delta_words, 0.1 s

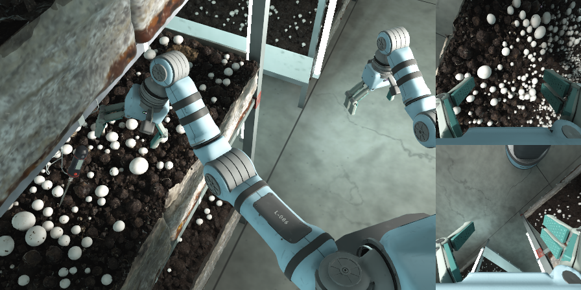R 434 991 914, 0 100 0, -94 0 -33, 120. L -212 836 667, -50 86 -7, -86 -51 -5, 120. Camera 2116, 0 79 61, 100 0 0

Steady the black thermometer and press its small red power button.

R right 0 L left 22 up 8 near 15 tipnear 6 cw 7 tipleft 13
